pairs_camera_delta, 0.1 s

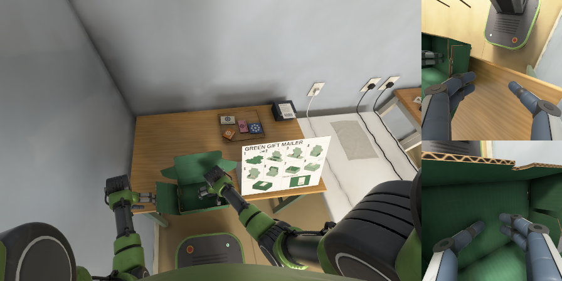R -27 279 992, -48 53 70, -87 -14 -48, 25, tips 0 -21 145, 12 21 146, -12 21 147. L -295 296 906, 47 43 77, -85 46 26, 57, tips 0 38 145, 12 -36 147, -12 -37 147. Base. Camera 1023, 0 -51 -86

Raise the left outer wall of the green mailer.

R: position x=+2 y=+7 z=+8 rotation rx=-0.4 ry=-0.1 rz=+0.0 grip=+31 thumb thumb_x=+0 thumb_y=-31 thumb_z=+3 index index_x=+0 index_y=-1 index_z=+0 middle middle_x=+0 middle_y=+0 middle_z=+0 | L: position x=+47 y=-22 z=-14 rotation rx=+0.5 ry=+9.9 rz=+2.1 grip=+1 thumb thumb_x=+0 thumb_y=+0 thumb_z=+0 index index_x=+0 index_y=-2 index_z=-1 middle middle_x=+0 middle_y=+0 middle_z=+0
